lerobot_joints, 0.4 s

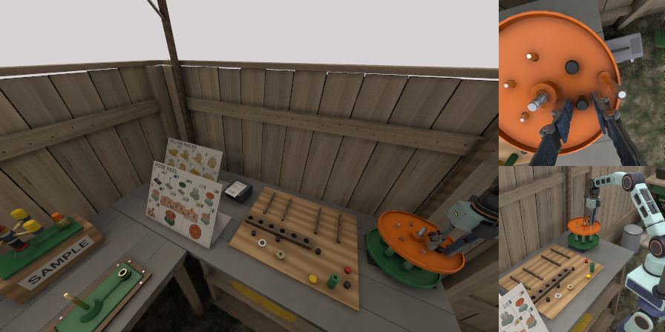R joints 13 47 3 67 -2 66 -25, 641 -122 179, 1 1 -100, 25 -97 -1, 35. Torso joints 423. Base. Camera -11 191 727, 64 52 -57, 63 -77 0
{"j1.pos": 13.5, "j2.pos": 46.8, "j3.pos": 3.4, "j4.pos": 67.1, "j5.pos": -1.9, "j6.pos": 65.6, "j7.pos": -25.0, "grip.pos": 26, "t1.pos": 423.1, "forward.pos": 0.0, "left.pos": 0.0, "turn_left.pos": 0.0}

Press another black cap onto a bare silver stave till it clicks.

{"j1.pos": 12.4, "j2.pos": 34.1, "j3.pos": 3.1, "j4.pos": 81.1, "j5.pos": -1.2, "j6.pos": 64.0, "j7.pos": -21.2, "grip.pos": 26, "t1.pos": 423.2, "forward.pos": 0.2, "left.pos": 0.0, "turn_left.pos": 0.0}
